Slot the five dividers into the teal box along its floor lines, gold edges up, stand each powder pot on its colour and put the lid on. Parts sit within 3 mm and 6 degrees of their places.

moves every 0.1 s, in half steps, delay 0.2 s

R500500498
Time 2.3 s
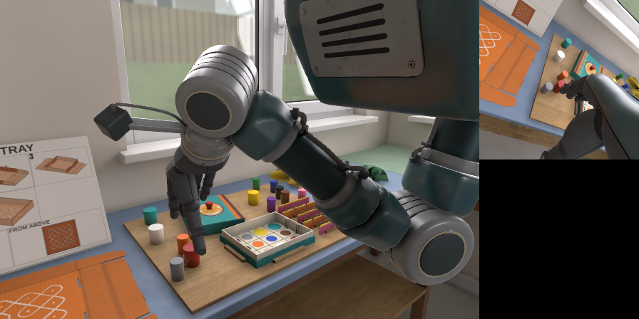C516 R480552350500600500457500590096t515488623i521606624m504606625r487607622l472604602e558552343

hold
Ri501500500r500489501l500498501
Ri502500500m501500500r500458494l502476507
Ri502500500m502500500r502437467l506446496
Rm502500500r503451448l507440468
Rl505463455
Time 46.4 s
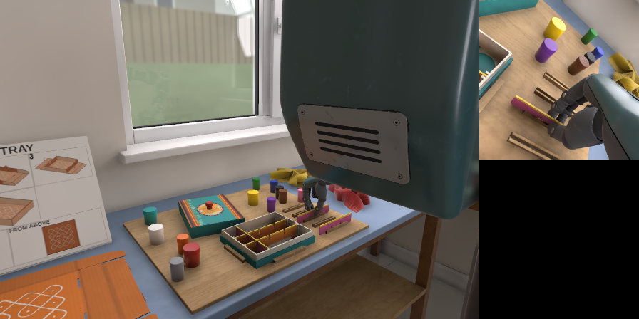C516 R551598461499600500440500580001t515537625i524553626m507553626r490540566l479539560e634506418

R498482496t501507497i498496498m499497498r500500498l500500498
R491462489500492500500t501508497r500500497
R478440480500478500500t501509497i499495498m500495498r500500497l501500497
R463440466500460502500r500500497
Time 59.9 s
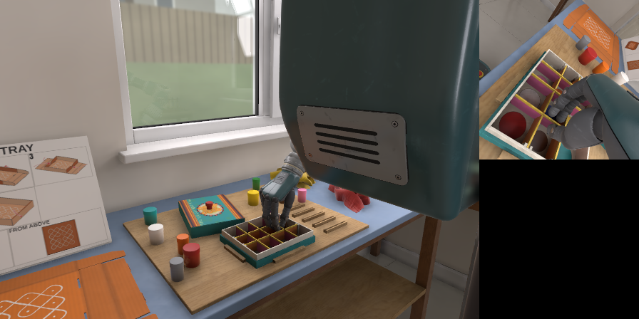C516 R523594433497600494425494435011t515534625i524560625m507560626r490543558l478541553e614525427

Rr500500502
Rr500500502
Rl500500502
Rr500499501
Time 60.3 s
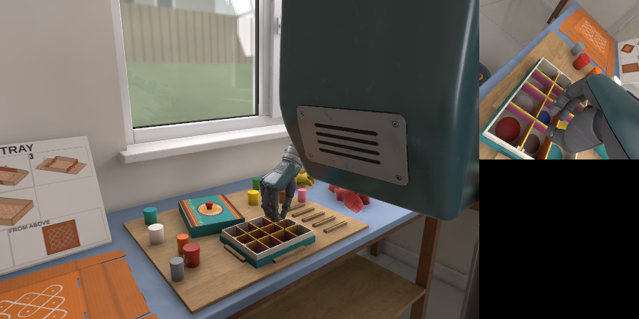C516 R523588433497600494424494435014t515533624i524561625m506561625r490541564l478540557e615523427

Rr500499501l501500501
hold
Rt500495502i500506502m500496498l501499501
Rt499482503i498521503m499486486
Rt499467501i497534501m499480467
Rt500463497i494535496m500487458
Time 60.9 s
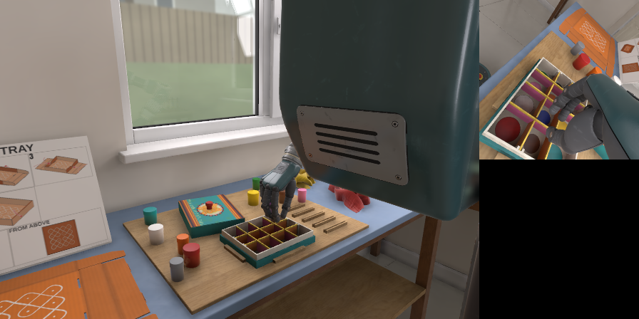C516 R523588433497600494424494435018t515529625i524566627m506559623r490540566l479539559e615523427

Rt501473496i495523495m501497467
Ri495510497
Ri497505498m501502494
hold
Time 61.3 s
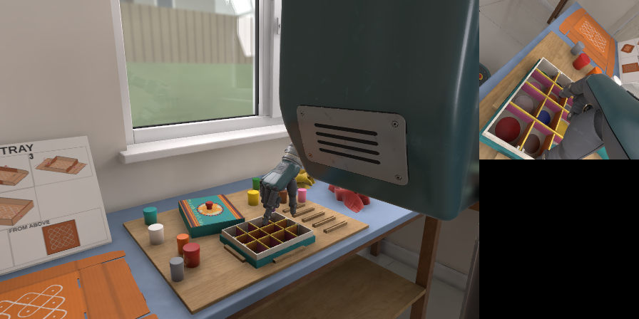C516 R523588433497600494424494435067t515491624i518602625m506543577r490540566l479539559e615523427

hold
R498488502500502500500t499510501i499490501
R499480510500508500500t500516501i500484501
R498484538502524498500t500515501i500485501
R497494568502544496500t500512500i500487500
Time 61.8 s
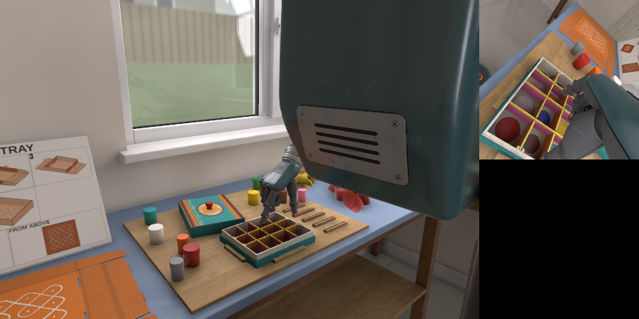C516 R523588433497600493424493435068t515491624i515602625m506544574r490540566l479539559e615523427

R496498598500560496500t500512500i500487500e502486504
R496498614502570496500t500513500i500488500
R496498618502574496500t500503500i500498500
R497498608504570496500t500506499i500494499m500500497r500501498l500500498
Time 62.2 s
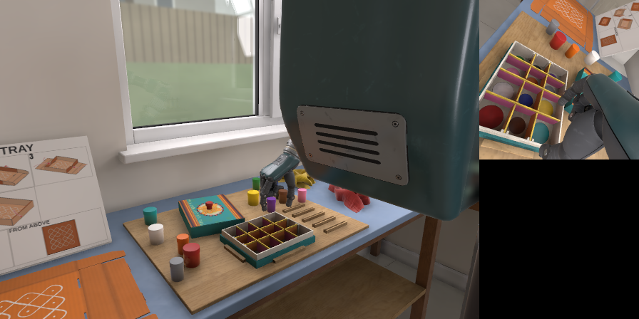C516 R522586446498600495409496459039t515509624i515582625m506544574r490540566l479539559e616520428

R497498582504552498500t500501500i500498500m500499500r500501500l500500501
R497498552504534498500t500503500m500500501r500500501l500500501
R497498524502516498500t500502500i500498500r500500501l500500501
Rt500507499i500493499m500500498r500500498l500500498
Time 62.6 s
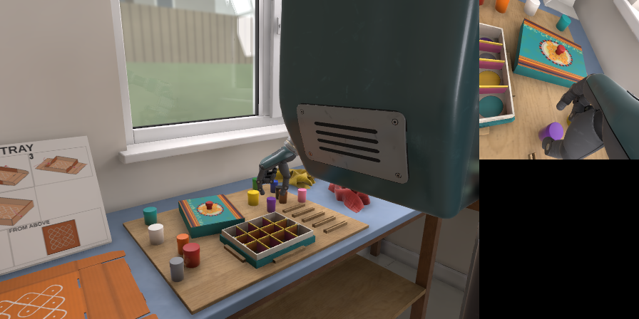C516 R521586467499600497400499502028t515517624i515575625m506544572r490540565l479539559e614520429

Rt500501500i500499500m499500500r499500500l501500500
Ri500503500m500500501r500500501
Ri500504501l500500501
hold
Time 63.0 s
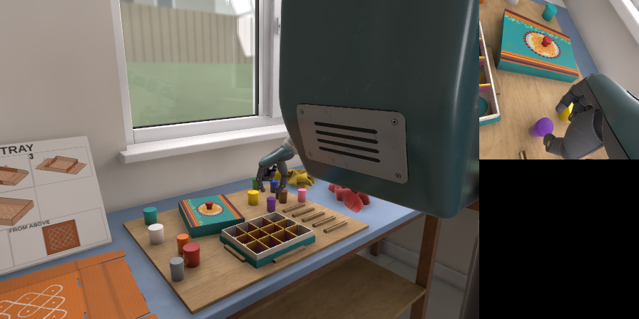C516 R520586472499600498401499512021t515521624i515571625m506544573r490540565l479539559e613520430

R500500498
R500504498500502500500
R500512498
R500524498502502498500
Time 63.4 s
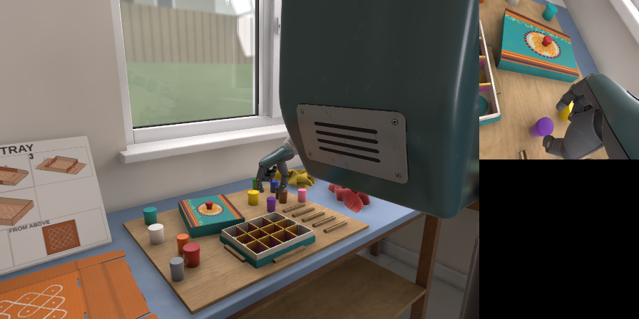C516 R521586472499600498401499512025t515519624i515575626m507544574r490540566l479539560e613520430

R500532498
R498528498
R498516498
R498506496
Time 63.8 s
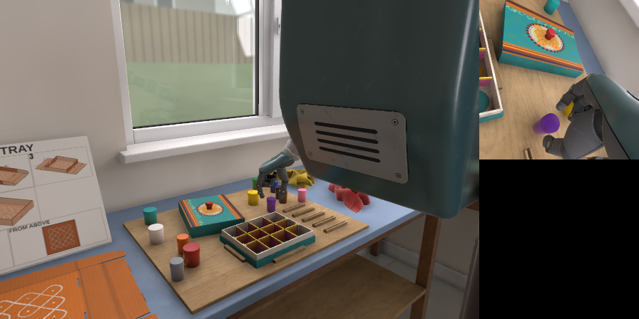C516 R521591473500600499401500514025t515519624i515575626m507544574r490540566l479539560e612521429

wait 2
R500498498
Rt500503500i500497500
Rt500505500i500494500
Rt500505500
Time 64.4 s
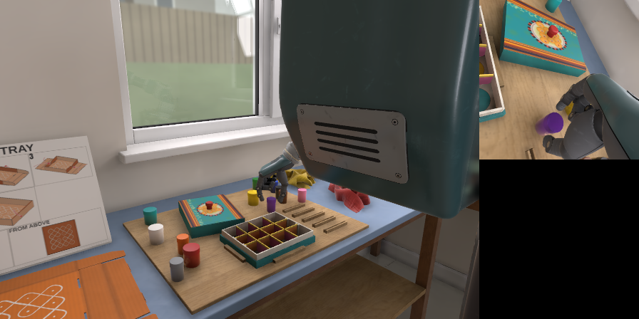C516 R520593473500600499401500514025t515519624i515575626m507544574r490540566l479539560e611523429

Rt500504500i500494500
Rt500504500i500494500
Rt500504500i500494500
Rt500499500i500498500
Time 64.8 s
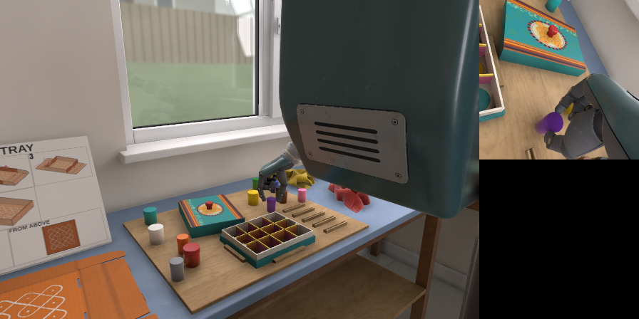C516 R521593473500600499401500514016t515525624i515568626m507544574r490540566l479539560e612523429

Rt500504499i500495498m500500499r500500499l500500499
Rt500509498i501491497m500500497r500500497l501500497
Rt501509498
R498496498t501510498m500500497r500500497l501501497
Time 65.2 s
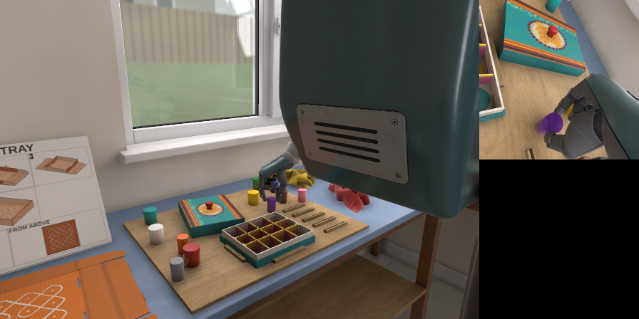C516 R521593473500600499401500514015t515525624i515565626m507544574r490540566l479539560e612523429

R498486496t501509498m500500497r500500497l501500497
R495472491i501492498m500500497r500500497l500500498
R485452472m500500497r500500497l500500498
R469440448
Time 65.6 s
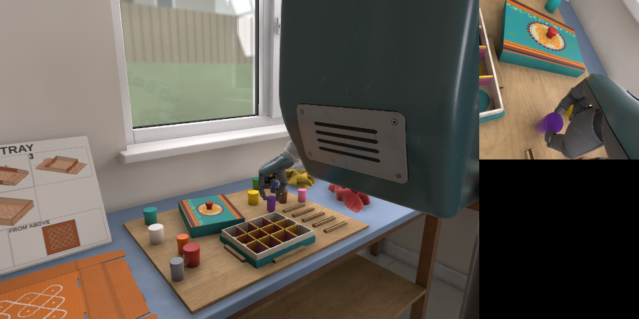C516 R520591472500600499401500514014t515526624i515564625m507544570r490540561l479539555e612522429

R453452417500498500500m500500497r500501497l500501498
R439476393498498500500
R430494380m500500497l500501498
R428498380m500500497r499501498e469526507
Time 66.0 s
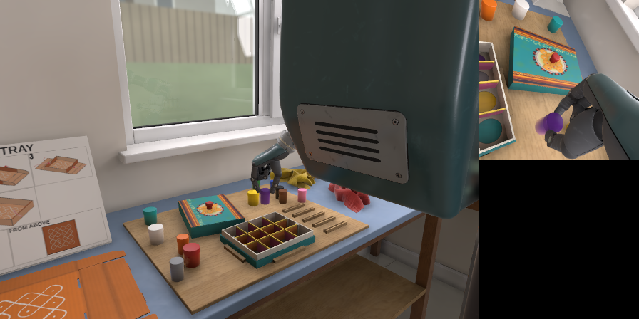C516 R514582460500600500401500513014t515526624i515565625m507544566r491541558l479540553e614519430

R430500382
R435498391
R451500414498500500500
R468498442
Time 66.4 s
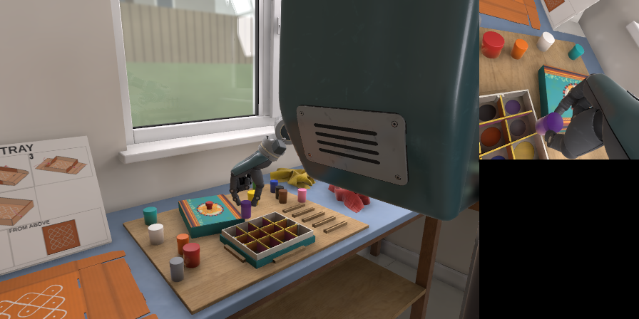C516 R499581435500600499401500513014t515526624i515565625m507544563r490542556l478541551e607525431

R485498472
R495500487
hold
hold
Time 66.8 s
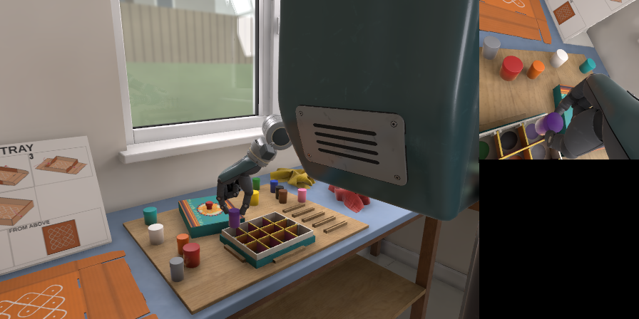C516 R494581425500600499401500513014t515526624i515565625m507544563r490542556l478541551e601531430

hold
R498502500502500502500
R498508502
R500522500502500502500
R500534498
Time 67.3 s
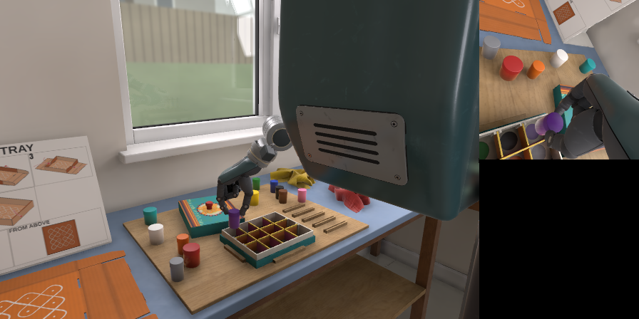C516 R494582425499600499401499513014t515526624i515565625m507544563r490542556l478541551e601531430

R500540498
R498538498
R498528498
R500516498
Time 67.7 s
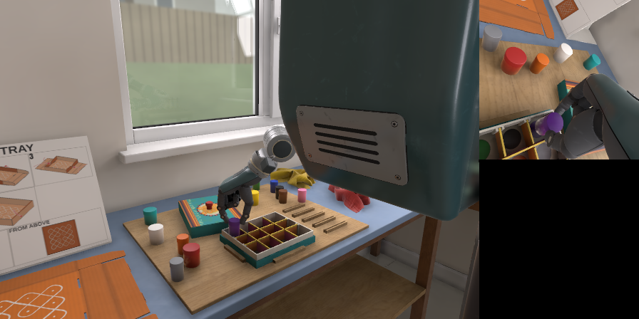C516 R494589426499600499401499513014t515526624i515565625m507544563r490542556l478541551e601533429

R500508496
hold
hold
hold
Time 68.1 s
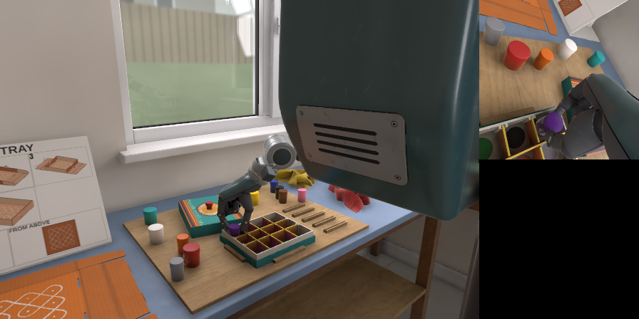C516 R494592426498600500401498513014t515526624i515565625m507544563r490542556l478541551e601535428

Rt500504499i501496499
Rt499500500i500499500
R500498498500502500500t500499500i500501500
Rt500498500i500502500
R500500498t500498500i500502500
R498498498t500497500i500503500
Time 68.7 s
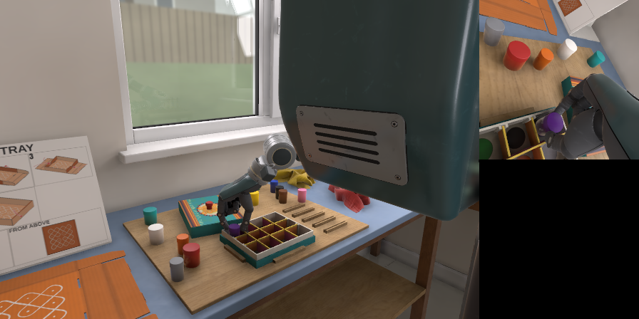C516 R494592426498600499401498514015t515525624i515566625m507544563r490542556l478541551e601535427

R498486498t500495500i500507500m500499504r500499504l500499503
R498474498500498500500m500500506
R492468495m499501507r500498504l501498504
R479472490i500502500m499500506r500499505l501499505
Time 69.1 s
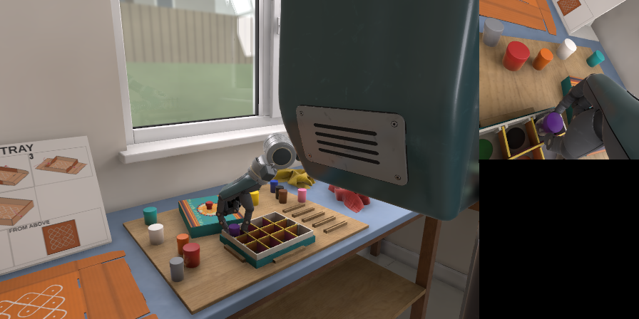C516 R494592426498600499401499514019t515522624i515569625m507544563r490542556l478541551e601535428

R446482478m500500505
R413494469r500501503
R390500460500500498500m500500502r500500502l500500501
R386500458r500500502l500500501e382528498
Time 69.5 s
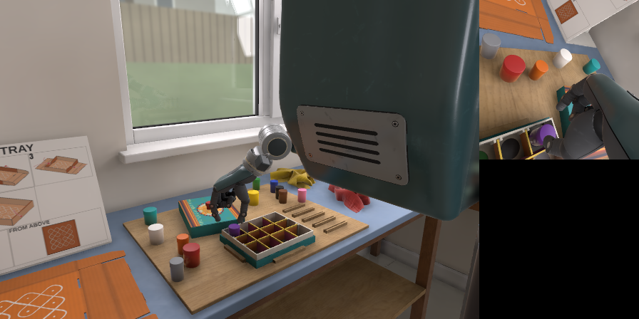C516 R489586424498600499401498513026t515519624i515575625m506543572r490540564l479539558e596535429

R409498464
R442498478
R473500489
R493500493500500500500
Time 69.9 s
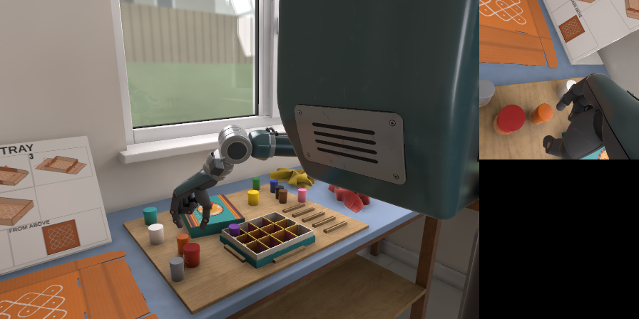C516 R467586416500600499401500513026t515519624i515575625m506543574r490540566l478539559e573542428

hold
hold
hold
R498504498
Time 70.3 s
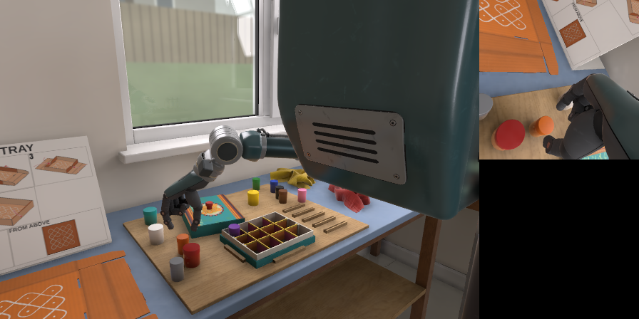C516 R463586414500600500401500513026t515519624i515575625m506543574r490540566l478539559e569542428

R498512498502502500500
R498524496
R498532496
R500526498
R500516498
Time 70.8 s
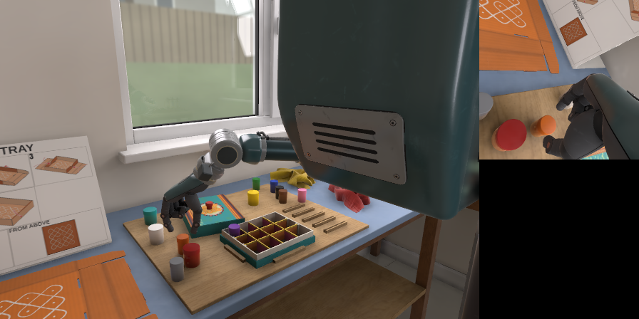C516 R463588414499600500401499514026t515519624i515575625m506543574r490540566l478539559e569544427

R500506498
hold
hold
Rt500505500i500495500
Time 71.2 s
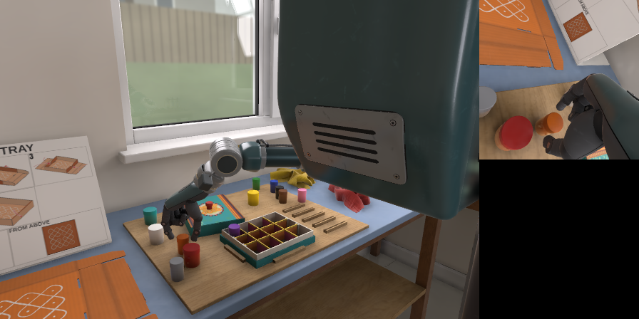C516 R463592414499600500401499514026t515519624i515575625m506543574r490540566l478539559e570545425

hold
Ri500495500
Rt500504500i500495500
Ri500495500
Rt500504500i500495500
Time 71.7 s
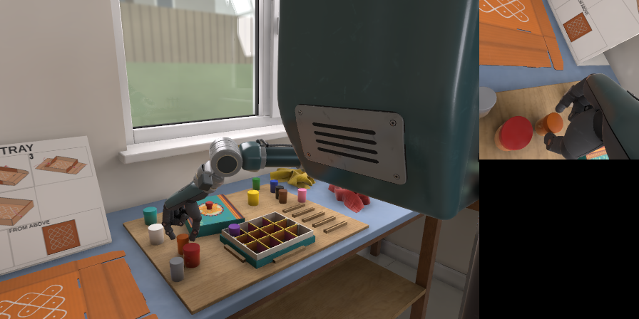C516 R463592414499600500401499514019t515523624i515570625m506543574r490540566l478539559e570545425

Rt500504500i500494500
Rt500501500i500497499
Rt501505499i501493498m500500498r500500498l500500499
Rt501508498i501492497m500500497r500500497l501500497
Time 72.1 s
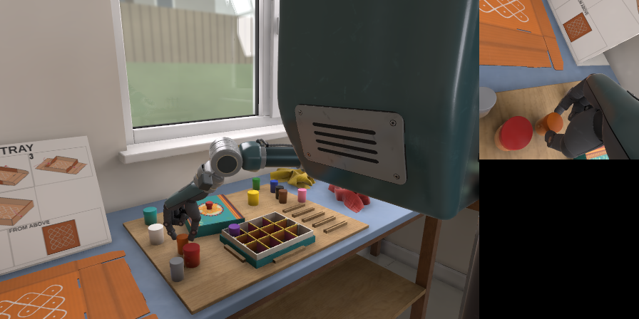C516 R463592414499600500401499514014t515526625i515566626m506543574r490540566l478539559e570545425

R500494498t501509498m500500497r500500497
R500482498t501510498i501492498m500500497r500500497l501501497
R514460499m500500497r500500497
R536436504m500500497r500500497l501501498
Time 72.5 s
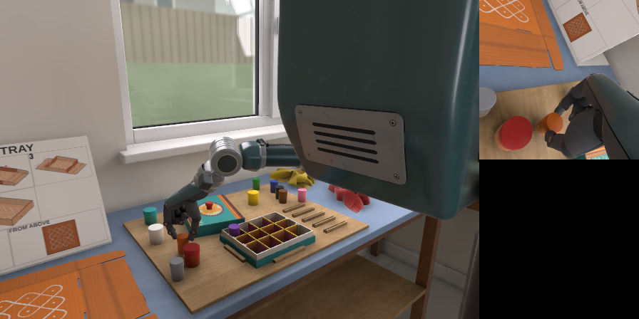C516 R463591414499600500401499514013t515526624i515565625m506544571r490540563l479539557e570545425

R569432509t500509498i501491498m500500497r500500497l500500498
R603450513
R625474517m500500497r500501497l500500498
R633488518e635444498
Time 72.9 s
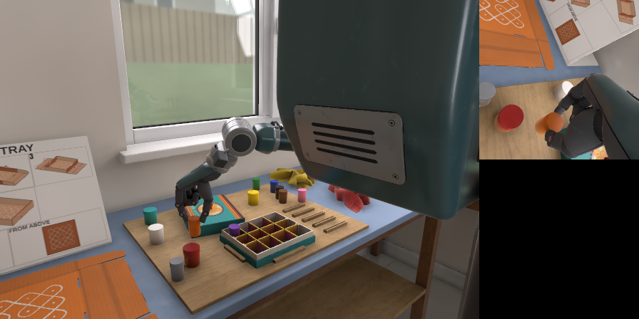C516 R473580416499600500401499514013t515527624i515565625m506544567r490540560l479540554e577540429

R625502517500498498500m500500497l500501498
R609512514
R577516510m500501498r500501499l500501499
R542514504
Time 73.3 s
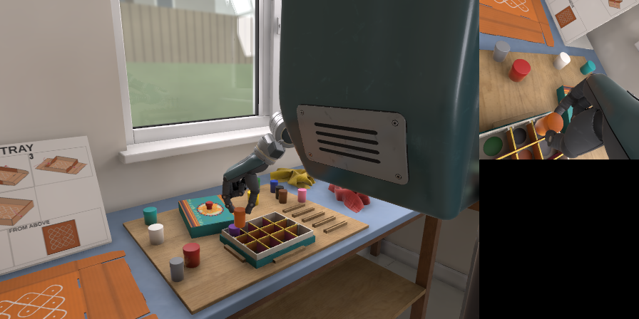C516 R500578421499600500401499514013t515527624i515565625m506544564r490541557l478540552e604530429

R514510499
R502504498r499502499l500501500
hold
hold
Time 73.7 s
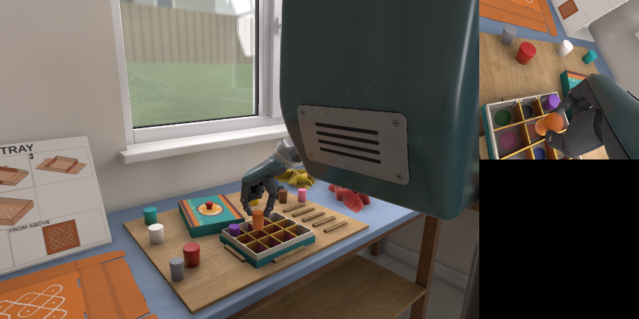C516 R508581422500600500401500513014t515527624i515565625m506545563r490542556l478541551e615524426

R500504498
R500510500
R500522498
R500532498
R498540498
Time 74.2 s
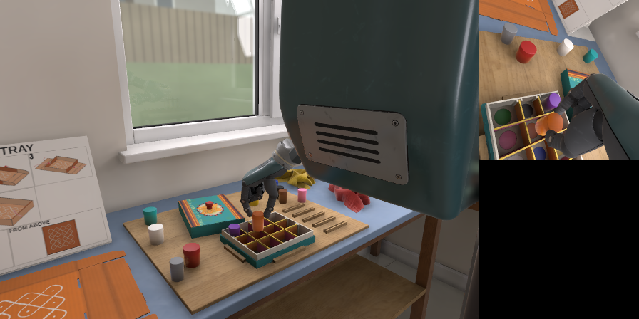C516 R509582423500600500401500513014t515527624i515565625m506545563r490543556l478542551e615525426

R498540498
R500530496
R500518498
hold
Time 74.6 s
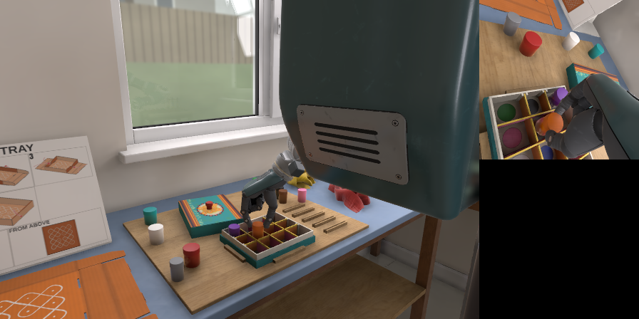C516 R508590423500600500401500513014t515527624i515565625m506545563r490543556l478542551e614528425

hold
R500500496500502500500
hold
hold
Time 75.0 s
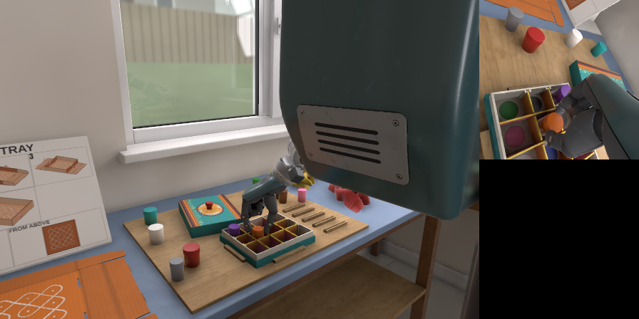C516 R509592423500600500401500513013t515527624i515565625m506545563r490543556l478542551e614529425

R498502498
hold
Rt501506499i501493499
Rt500502500i500498500
R500500498500498500500t500499500i500501500
Rt500499500i500501500
Rt500498500i500502500
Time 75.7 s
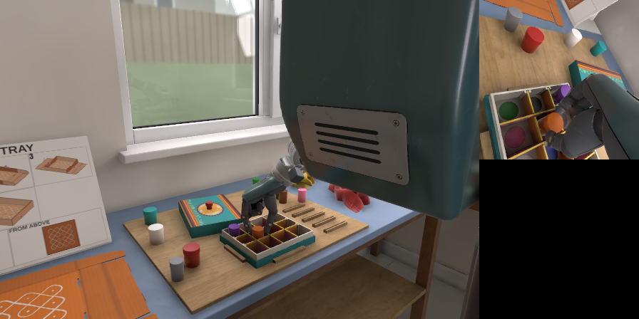C516 R509592423500600500401500514015t514526625i515565626m506545563r490543556l478542551e614529424

Rt500498500i500502500
Rt500495500i500506500m500500502r500499501l500499501
R498486496t500495500i500507500m500499506r500499502l500500503
R496474496t501496500r500498506l500499504
R485468488m500500506r500499504l501498506
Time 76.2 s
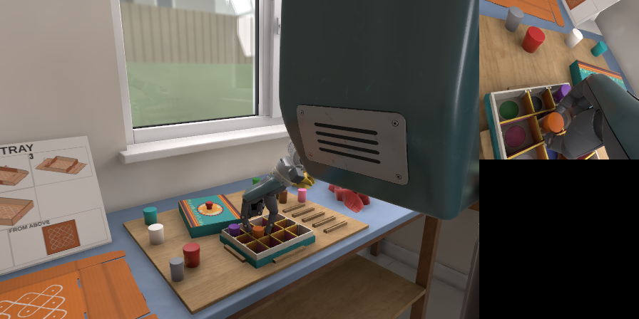C516 R509592423500600500401500513019t514523625i515569626m506545563r490543556l478542551e614529425

R468474475m500500506r500499507
R437484451l501500502
R411494432m500500503r500499503l500500502
R394498420r500500501e389570500
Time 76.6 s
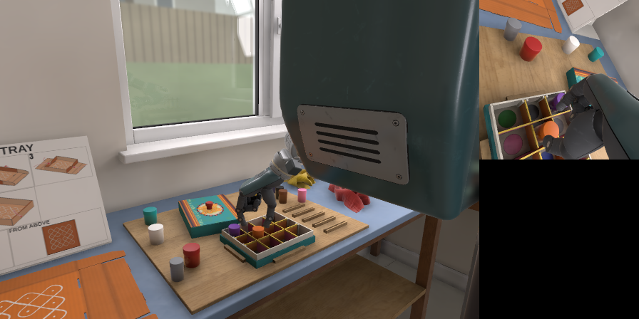C516 R506587420499600500401500513025t515519625i515575626m506544571r490541562l478540557e612529426

R390500418r500500501e378564493
R390498418500500500500l501499501e375558483
R396500419e378548475
R413498430
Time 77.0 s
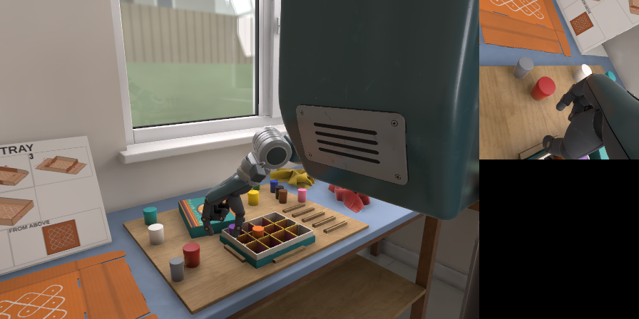C516 R485586405500600500401500513026t515519625i515575626m506544574r490540566l478540559e589543425

R433498449
R463500472
R485500488500500502500
hold
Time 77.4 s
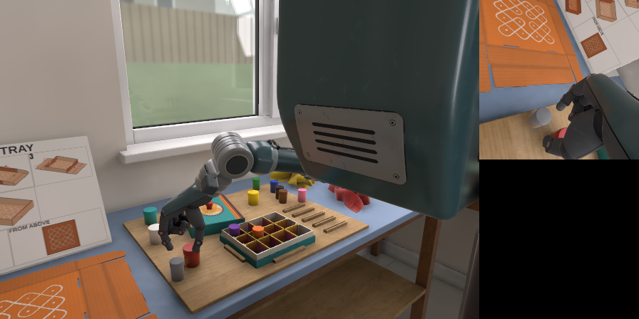C516 R467586391500600500401500513026t515519625i515575626m506544574r490540566l479539560e567551419

hold
R500504498
R500510498
R500522498
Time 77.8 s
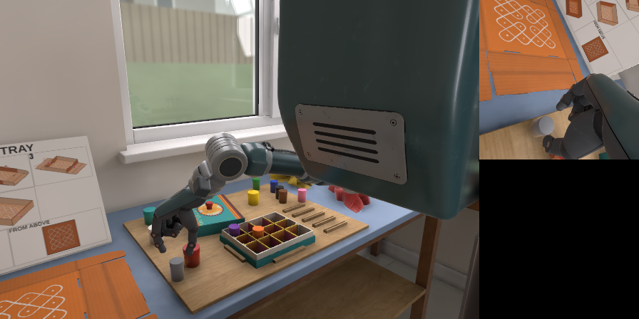C516 R465586389499600500401499513026t515519625i515575626m506544574r490540566l479539560e566552419

R500532498
R500528498
R500516498500500500500
hold
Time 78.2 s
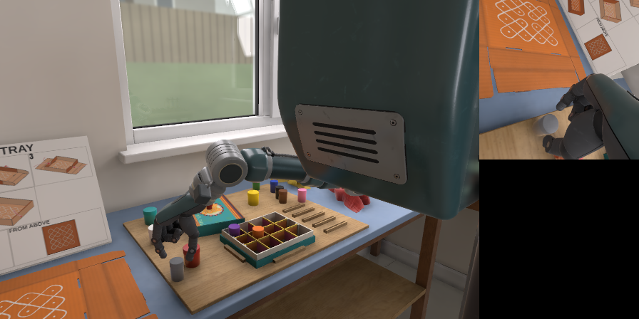C516 R465589389499600500401499513026t515519625i515575626m506544574r490540566l479539560e567553417

hold
hold
Rt500506500i500493500
hold
Rt500505500i500493500
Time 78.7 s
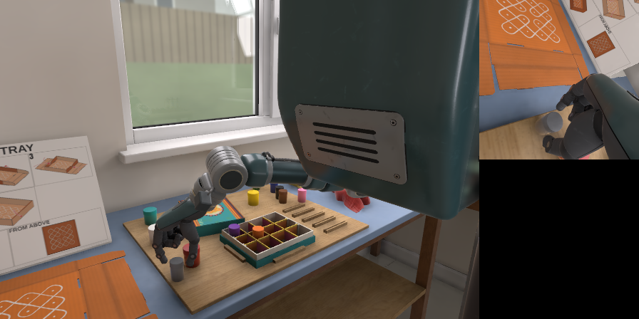C516 R465592389499600500401499513026t515519625i515575626m506544574r490540566l479539560e567554417

Rt500505500i500493500
Rt500504500i501493500
Rt500502500i500497500
Rt500504499i501494498r500500499l500500499
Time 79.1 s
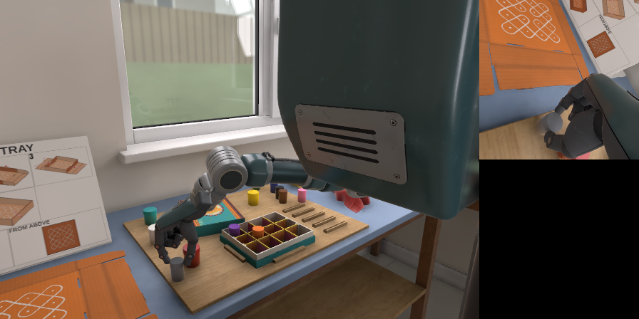C516 R465592389499600499401499513015t515525625i515567626m507544574r490540566l479539560e567554417

Rt500509498i501490497m500500497r500500497l500500497
R500496496i501490497l501500497
R500484496t501511497i501490497m500500497r500500497l501501497
R500460500m500500497r500500497l501501497
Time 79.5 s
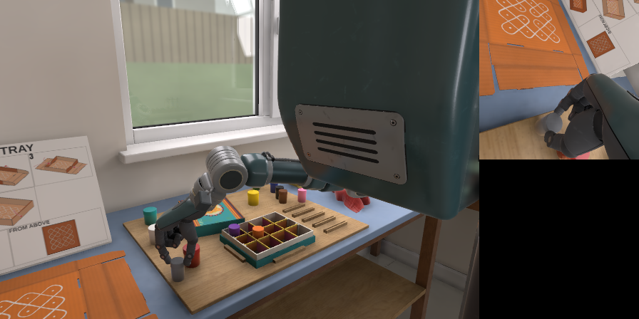C516 R465592389499600499401499513014t515525625i515564626m507544573r490540565l479539559e567554417

R504434504t501510498m500500497
R520432522m500500497r500500497l500500498
R544450545
R567474571m500500497r500501497l500500498e580458539
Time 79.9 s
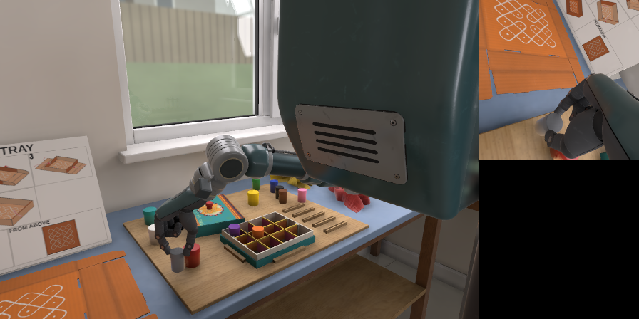C516 R466584390499600500401499513013t515526624i515564626m507544569r490540561l479540555e566552419

R583490589
R590496598m500500497r500501498l500501498
R592500598
R589500594m500501498r500501498l500501499
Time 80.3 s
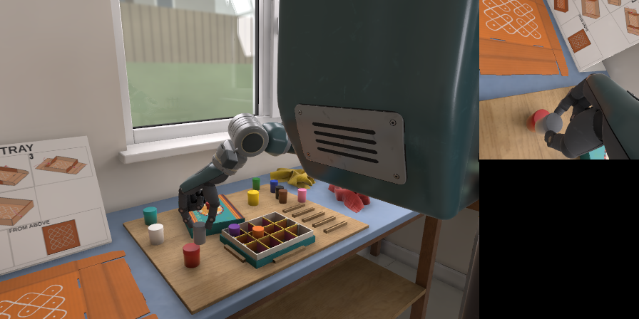C516 R478578404499600500401499514014t515526625i515564625m507544566r490541558l479540553e581543426

R581500589
R565506571
R542516545r499502499l500501500
R520520520
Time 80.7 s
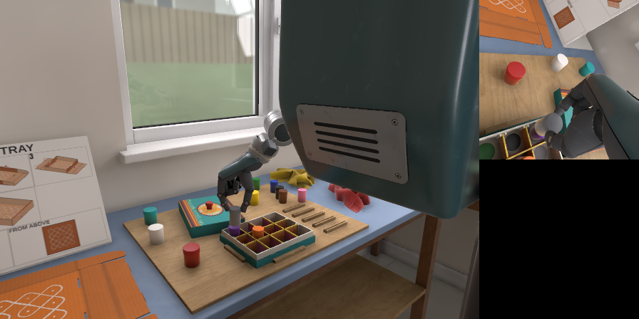C516 R496578425499600499401500513014t515526625i515564625m507545563r490542556l478541551e603531429

R506512505
R500504498
hold
hold
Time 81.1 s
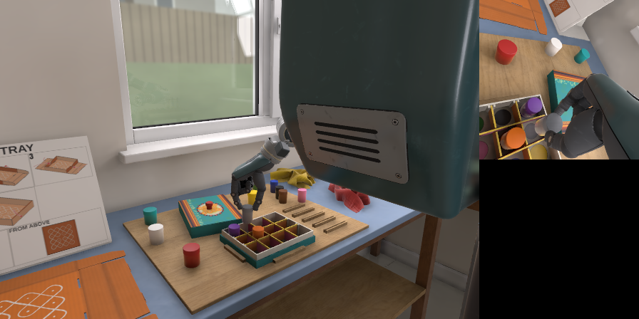C516 R502581432499600499401500513014t515526625i515564625m507545563r489543556l478542551e609528428

R498502498502500500500
R498508498
R498522496502502502500
R498534496
R498540498
